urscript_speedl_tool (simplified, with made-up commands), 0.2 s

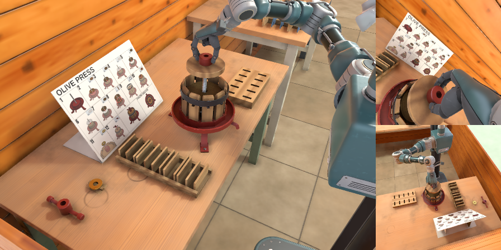R 65 523 936, 2 100 3, -87 0 49, 40, tips 16 18 124, 25 72 125, 6 74 126, -10 43 56, -22 42 51. Base. Camera 838, 1 67 75, 100 -1 0

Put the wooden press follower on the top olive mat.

speedl(in_tool([0.003, -0.002, 0.109, 0.00, 0.00, 0.00]), a=5)
rq_move(188)
set_thumb([0.000, 0.000, 0.000])
set_index([0.000, 0.000, 0.000])
set_middle([0.000, 0.000, 0.000])
set_ring([0.000, 0.000, 0.000])
set_little([0.000, 0.000, 0.000])
set_base([0.000, 0.000, 0.00])
